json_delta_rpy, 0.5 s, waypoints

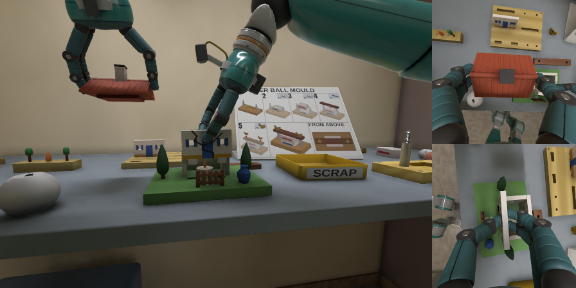R 493 105 103, 0 46 -89, 93 32 17, 3, tips 0 -10 145, 12 11 146, -12 10 146. L 477 274 199, 45 14 -88, 39 -92 5, 102, tips 0 61 146, 12 -58 147, -12 -59 147. Base. Camera 180 20 121, 97 22 -11, 22 -98 0

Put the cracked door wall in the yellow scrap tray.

{"right": {"position": {"x": 2.6, "y": -16.1, "z": 79.1}, "rotation": {"roll": -1.8, "pitch": -9.2, "yaw": -17.9}, "grip": 0.00, "thumb": {"thumb_x": 0.0, "thumb_y": 24.1, "thumb_z": -14.1}, "index": {"index_x": 0.0, "index_y": -19.9, "index_z": -9.6}, "middle": {"middle_x": 0.0, "middle_y": -18.5, "middle_z": -9.2}}, "left": {"position": {"x": -0.6, "y": -0.2, "z": 1.2}, "grip": 0.69, "thumb": {"thumb_x": 0.0, "thumb_y": -25.6, "thumb_z": 0.7}, "index": {"index_x": 0.0, "index_y": 21.5, "index_z": 0.6}, "middle": {"middle_x": 0.0, "middle_y": 20.4, "middle_z": 0.7}}}
